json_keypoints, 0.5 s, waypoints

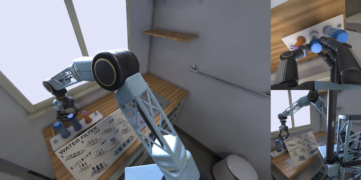R 521 616 1019, -3 8 -100, -27 96 9, 34, tips 0 -27 175, 30 20 177, 0 30 179, -30 19 176. Base. Camera 25 195 1637, 76 -8 -64, -10 -99 0
{"arm": {"points": [524.7, 606.5, 1138.3, 528.4, 590.4, 1016.4, 513.6, 641.8, 1021.0], "thumb": [0.0, -27.1, 175.0], "index": [30.3, 20.0, 176.7], "middle": [0.0, 30.0, 178.6], "ring": [-30.3, 19.3, 176.5]}, "base": [0.0, 0.0, 0.000]}

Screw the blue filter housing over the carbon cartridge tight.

{"arm": {"points": [513.6, 609.9, 1138.0, 507.8, 601.8, 1016.8, 530.2, 633.9, 1019.9], "thumb": [0.0, -18.0, 172.0], "index": [30.3, 20.5, 176.9], "middle": [0.0, 18.4, 175.7], "ring": [-30.3, 19.6, 176.4]}, "base": [0.7, 0.0, -0.001]}
